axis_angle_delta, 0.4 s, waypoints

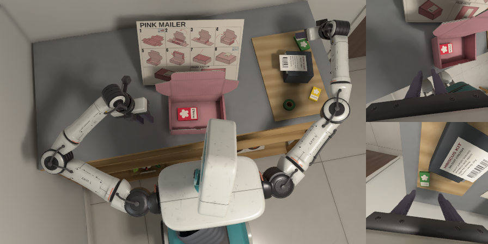R 666 -537 125, 51 0 -86, -8 100 -4, 75. L 362 190 141, -2 -30 -95, -9 -95 31, 30. Base. Camera -81 110 1373, 32 -5 -95, -14 -99 0

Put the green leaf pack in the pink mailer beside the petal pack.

right position: 1.7 -1.4 -1.7; rotation: 0.41 -0.05 -0.91 6.0
left position: 0.0 0.0 0.0; rotation: -0.44 0.88 -0.17 0.1
